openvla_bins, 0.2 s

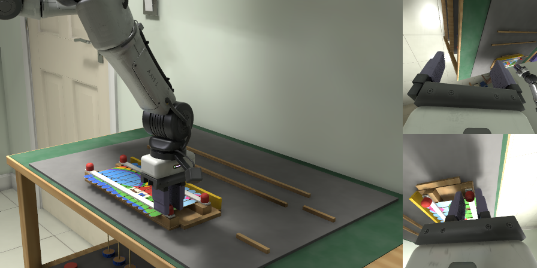R -65 137 1035, -1 96 29, -76 18 -63, 24. L -254 -256 1704, 24 97 -2, 58 -16 -80, 94. Base. Camera 492, 1 -96 -29

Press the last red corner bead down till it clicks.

128 122 126 128 128 128 65 128 128 128 128 128 128 255 128 128 128
